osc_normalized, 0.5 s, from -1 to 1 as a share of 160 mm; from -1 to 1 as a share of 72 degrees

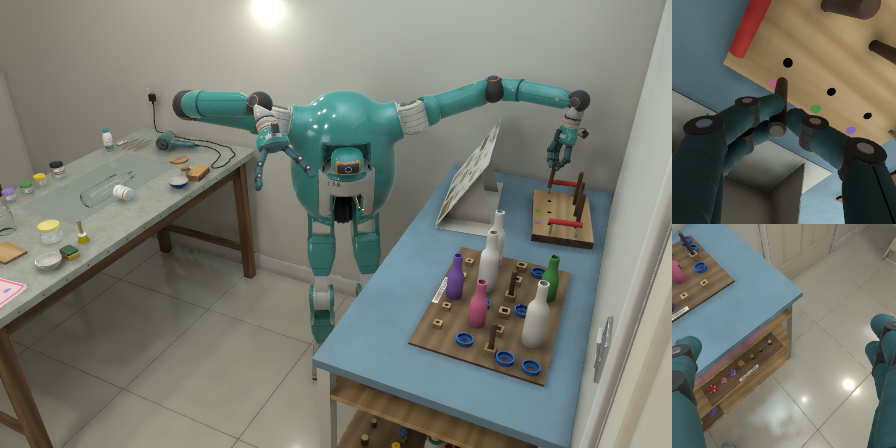R 532 -201 349, 72 27 -65, 35 -94 0, 126, tips 0 -75 146, 12 74 147, -12 74 147. L 156 734 173, -1 -13 -99, 99 15 -3, 3, tips 0 9 145, 12 -8 147, -12 -13 146. Base. Camera 1930 -146 1037, -86 5 -51, 7 100 -1

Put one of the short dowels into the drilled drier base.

[0.000, 0.000, 0.000, 0.000, 0.000, 0.000, -1.00, 0.000, 0.000, 0.000, 0.000, 0.000, 0.000, 0.000, 0.000, 0.000, 0.016, 0.016, -0.106, 0.029, 0.003, -0.003, 1.00, 0.000, 0.000, 0.000, 0.000, 0.000, 0.000, 0.000, 0.000, 0.000, 0.000, 0.000, 0.000]
